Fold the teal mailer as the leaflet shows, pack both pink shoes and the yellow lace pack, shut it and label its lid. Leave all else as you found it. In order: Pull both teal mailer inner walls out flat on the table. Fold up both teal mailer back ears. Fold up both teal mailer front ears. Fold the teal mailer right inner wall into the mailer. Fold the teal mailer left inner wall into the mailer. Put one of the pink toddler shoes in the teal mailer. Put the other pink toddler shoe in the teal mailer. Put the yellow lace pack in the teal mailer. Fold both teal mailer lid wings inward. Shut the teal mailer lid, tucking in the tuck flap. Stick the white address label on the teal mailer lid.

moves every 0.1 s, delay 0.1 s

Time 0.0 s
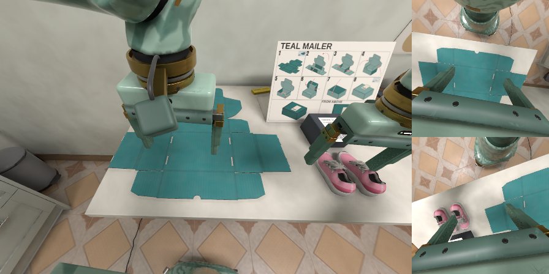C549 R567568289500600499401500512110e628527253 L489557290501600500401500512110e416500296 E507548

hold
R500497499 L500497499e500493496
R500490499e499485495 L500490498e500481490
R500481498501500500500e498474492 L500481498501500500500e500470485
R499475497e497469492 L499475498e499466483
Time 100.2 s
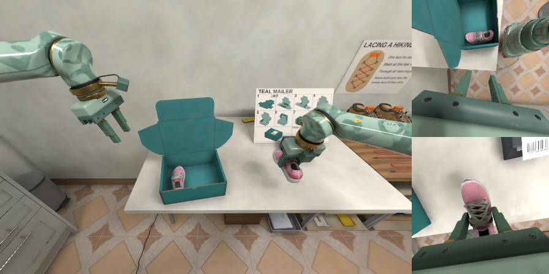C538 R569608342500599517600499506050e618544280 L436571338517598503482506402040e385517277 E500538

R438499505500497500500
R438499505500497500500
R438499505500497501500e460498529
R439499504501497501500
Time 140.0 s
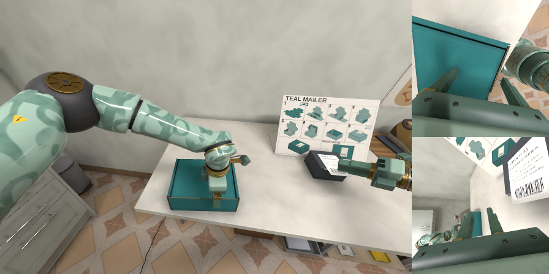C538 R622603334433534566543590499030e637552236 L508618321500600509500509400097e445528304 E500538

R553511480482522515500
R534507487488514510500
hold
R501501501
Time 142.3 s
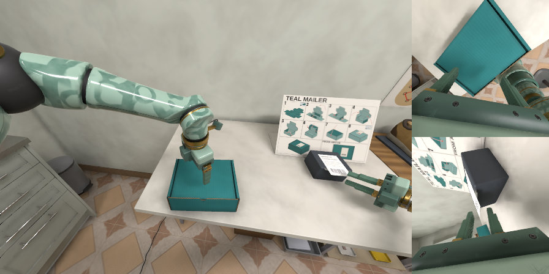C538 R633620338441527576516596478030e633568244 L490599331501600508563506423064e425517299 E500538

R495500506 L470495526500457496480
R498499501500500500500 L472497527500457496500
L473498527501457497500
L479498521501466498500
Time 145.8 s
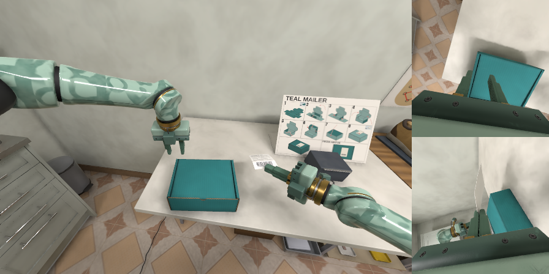C538 R543599331434521572514598485000e621593234 L473597346499599511600501500036e418519299 E500538

R433500493500498500500e438559510
R433501492
R434502492500498500500
R447508493
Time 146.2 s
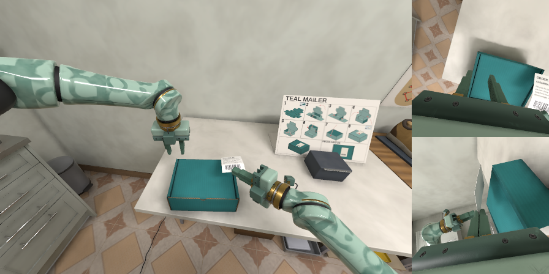C538 R515600328432521571515598485000e594614239 L473597346499599511600501500036e418519298 E500538

R468517495
R486519497
R496511498
R499503499
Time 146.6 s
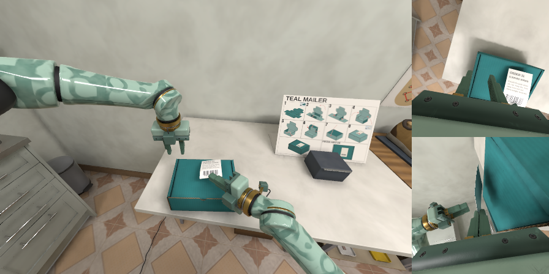C538 R503606326432521570515598485000e586618237 L473597346499599511600501500036e418519299 E500538

R500501500500499500500
R500500500
hold
R500502498 L511503500
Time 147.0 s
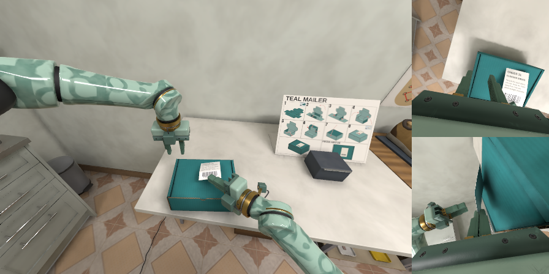C538 R502606326431521569515598486000e587618238 L473597346500599511600501500036e418519298 E500538

R500509496500501500500 L532510500
R500514495 L547515500500501500500
R500516494499501500500e494503485 L552516500
R500518495e495503485 L549517500
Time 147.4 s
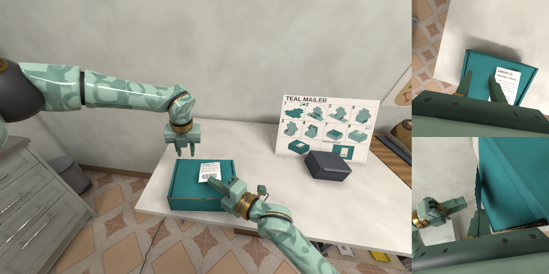C538 R502609325432521570516598486000e586619234 L487601347499599510600501499036e433524303 E500538

R500507498501501502500e498502492 L543519500500501499500
L531522499
L515526499
L504525500501500500500
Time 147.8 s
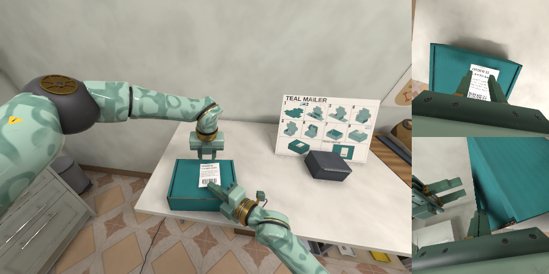C538 R502613324432521571514598485000e585619232 L503610346500600510600500498036e445532304 E500538

L500521500
L500513500
L500509500
hold
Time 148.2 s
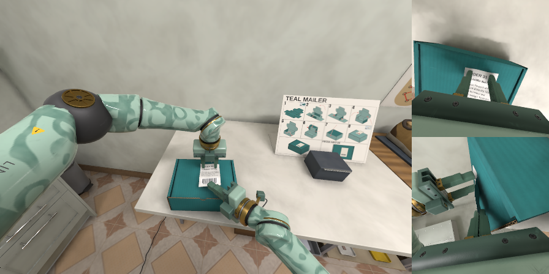C538 R502613324432520571514598485000e585619233 L504616347501599511600499498036e446535305 E500538

L499509500
hold
R500500501500500500500
hold
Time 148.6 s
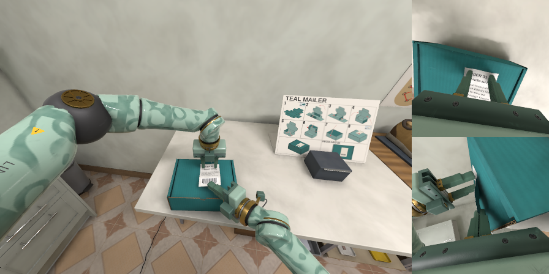C538 R502613324432520571513598485000e585619232 L504616347501599510600499498036e445535305 E500538

hold
hold
R500500500500500498512
R500500499 L500508500
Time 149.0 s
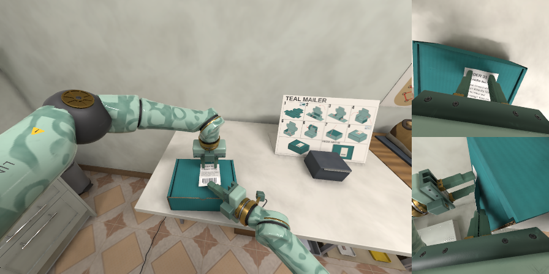C538 R502613324432519571512598485000e585619233 L504616347501599510600499498036e445535305 E500538

R501500499500500498500 L500507500
hold
R505499496499499499500
R516497486498496497500
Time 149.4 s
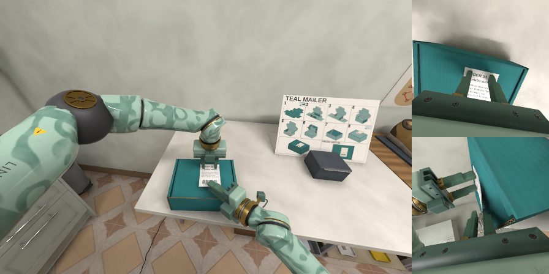C538 R503613324432521571514598485012e587618232 L504616347500599510600500498037e446535305 E500538

R529494479496493495500
R540488479494491494500
R547484486494491494540 L500503500
R551481498495492494540e568434517 L500497500
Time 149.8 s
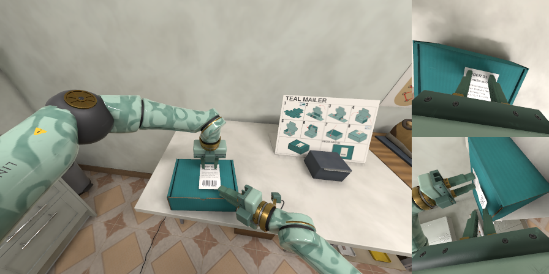C538 R516609315427530562523595481013e612603234 L504616347500599511600501498037e446535305 E500538

R550480506496492495540e559425517 L500493494
R549479510496493495517e549418515 L499493477
R550480511497494495500e536421508 L499498467
R549481512497495496500e522442498 L499507477
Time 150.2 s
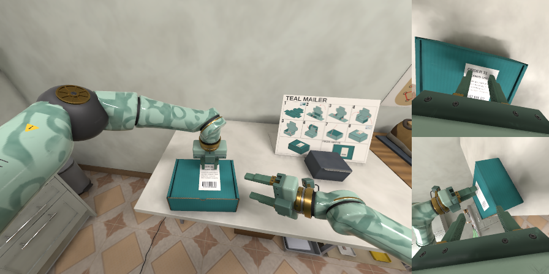C538 R537601318424540552533592478070e633571239 L503615340500599511600500498036e442531304 E500538

R544482512497496497500e511465493 L500512492
R527487508 L500510499
R510495503500498500500
L500500500
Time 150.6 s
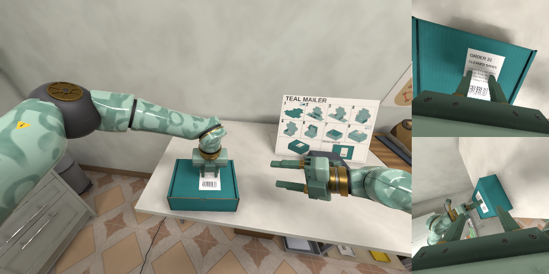C538 R553595322424544547537590477070e636561237 L503617337500599511600500498037e442532305 E500538

R499500501 L500494498
L500493483
L499496467
L499505472
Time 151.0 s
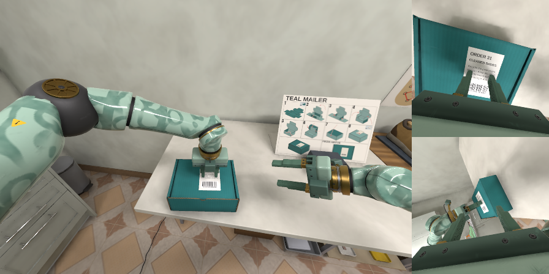C538 R553595322423544547537590477070e636561237 L503615332500599511600500498036e440529304 E500538

L499512489
L500511499
hold
hold
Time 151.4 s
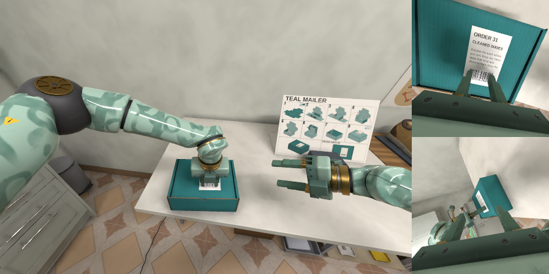C538 R553595322423543547537590477070e636561237 L503617327500599511600500498037e440529305 E500538

hold
L497484500499500500533
L492464501
L476460501
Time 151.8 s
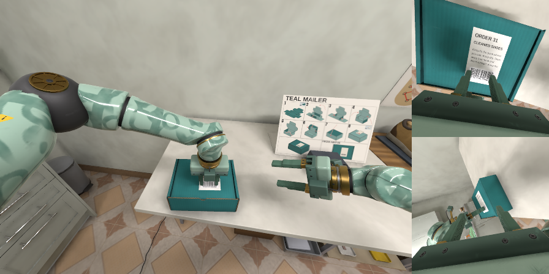C538 R552595322423543547537590477070e636561237 L501610327500599510600501498069e438525303 E500538

L458471501
L448479502
L445482503500500500500
L444482502
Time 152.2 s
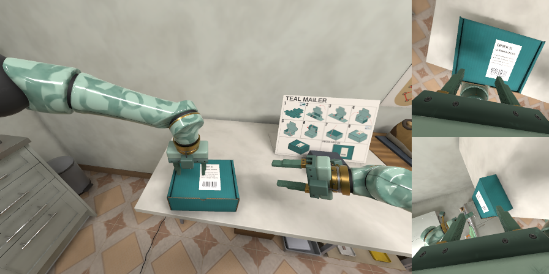C538 R553595322423543547537590477070e636561237 L482600328500599511600500498070e419517298 E500538

L444482501500500500500
L444482502
L447484502
L467490501
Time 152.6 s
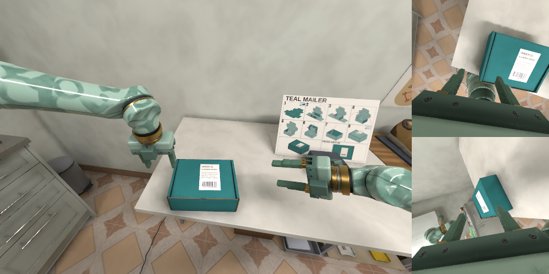C538 R553595322423543547537590477070e636561237 L459592329501599511600499498070e399514288 E500538

L488497500
hold
hold
hold
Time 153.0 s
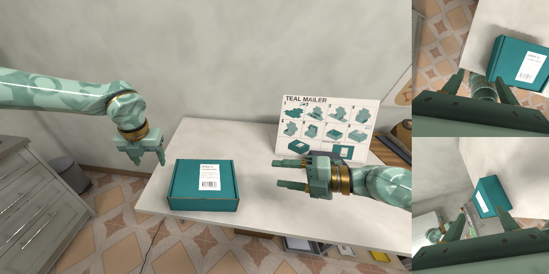C538 R552595322423543547537590477070e636561237 L456592329500599511600500498070e397514286 E500538

hold
L498499499
hold
hold
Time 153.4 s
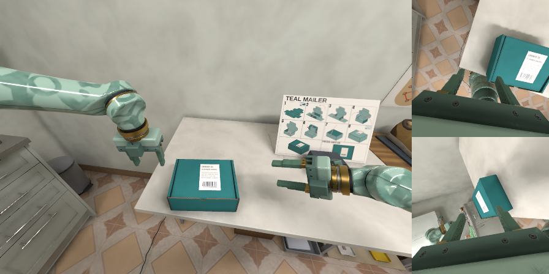C538 R553595322423543547537590477070e636561237 L455592329500599511600500498070e397514286 E500538

L499500500
hold
hold
hold
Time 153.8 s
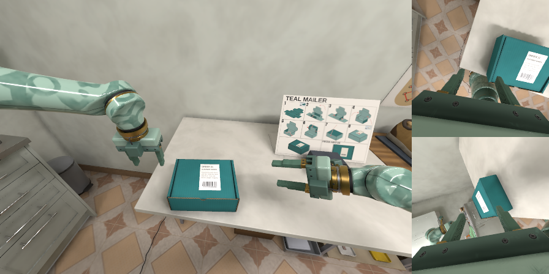C538 R553595322423544547537590477070e636561237 L455592329500599511600500498070e397514286 E500538

hold
hold
hold
hold
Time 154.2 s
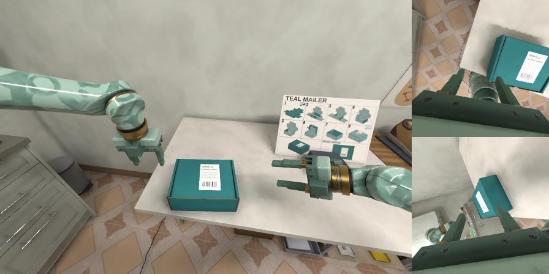C538 R553595322423544547537590477070e636561237 L455592329500599511600500498070e397514286 E500538

done
